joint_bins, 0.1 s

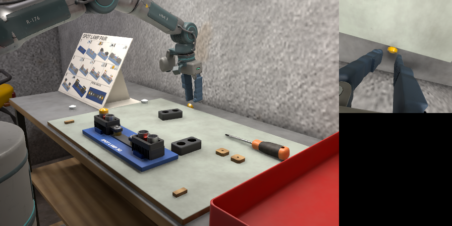R joints -1 63 51 -1 57 7, 809 7 45, 15 -2 -99, 9 100 0, 32. Torso joints 133. Base. Camera -69 -811 362, 65 69 -30, 73 -68 0

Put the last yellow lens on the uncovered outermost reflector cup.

129 130 126 130 129 125 91 128 128 128 128
